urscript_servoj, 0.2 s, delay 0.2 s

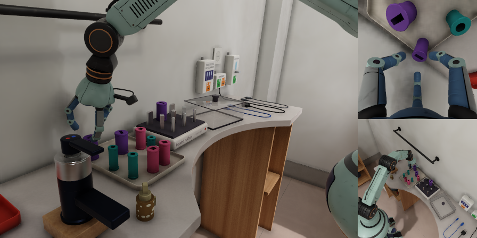R joints -32 49 73 -19 36 -63, 584 346 93, 32 5 -95, -31 95 -5, 56, tips 0 -36 147, 31 18 147, -31 18 147. Torso joints 284. Base. Camera -18 639 350, 65 -69 -33, -72 -70 4
servoj([-0.5672, 0.8506, 1.2756, -0.3305, 0.6248, -1.0995])
rq_move(154)
set_thumb([0.000, -0.036, 0.147])
set_index([0.031, 0.018, 0.147])
set_middle([-0.031, 0.018, 0.147])
set_torso([0.284])
set_base([0.000, 0.000, 0.0000])

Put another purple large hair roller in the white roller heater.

servoj([-0.5616, 0.9060, 1.2737, -0.3541, 0.5724, -1.0746])
rq_move(171)
set_thumb([0.000, -0.034, 0.146])
set_index([0.028, 0.016, 0.147])
set_middle([-0.029, 0.016, 0.146])
set_base([0.000, 0.000, 0.0001])
